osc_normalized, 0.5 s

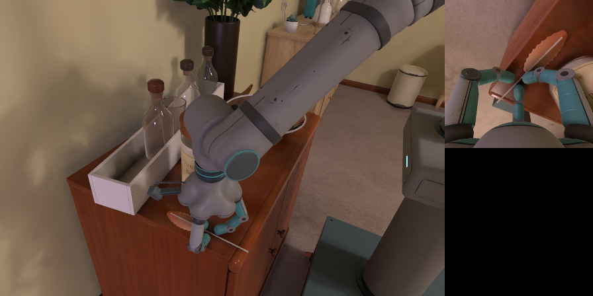R 487 420 2, 1 -5 -100, 13 -99 5, 20, tips 0 -20 161, 16 9 160, -18 10 161. Camera 291 798 522, 35 -75 -56, -88 -47 6

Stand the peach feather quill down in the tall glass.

[-0.048, -0.032, 0.036, -0.016, -0.025, 0.043, 0.77, 0.000, 0.000, 0.000, -0.008, -0.008, -0.013, 0.000, 0.000, 0.000]
